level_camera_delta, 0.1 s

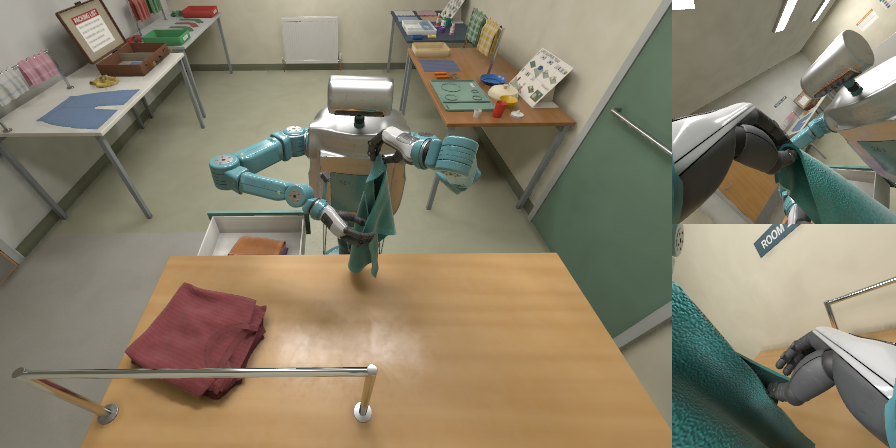R 87 632 586, 93 35 7, 8 0 -100, 24, tips 15 28 124, 21 66 125, 4 66 125. L 104 441 659, -41 82 40, 58 57 -58, 0, tips 17 -41 123, 20 -55 124, 5 -53 123. Base. Camera 1793, 0 72 70, 100 1 0

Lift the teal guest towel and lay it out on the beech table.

R500500500500500500501t500500500i500500500m500500500 L500500500t500484493i500512495m500503499 B500500500
